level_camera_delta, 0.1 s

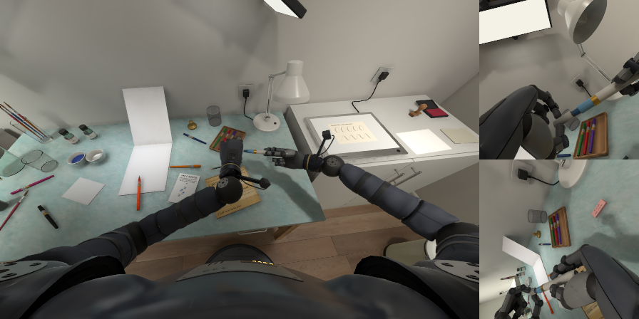R 110 493 373, -99 -11 2, -6 70 71, 5, tips 15 36 123, 24 56 125, 5 57 125, -9 40 60, -20 37 56. L -15 484 382, -6 76 65, -9 64 -76, 2, tips 18 -34 106, 19 -57 108, 7 -45 63, -10 -43 56, -21 -39 52. Base. Head 0 55. Camera 701, 0 82 57, 100 0 0

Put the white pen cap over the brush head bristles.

R500500500500500500495t502512496i498493497m500492496r500500499l501500500 L502502500500500500498t500495498i501508495m500500500r500500500l501500500 B500500500
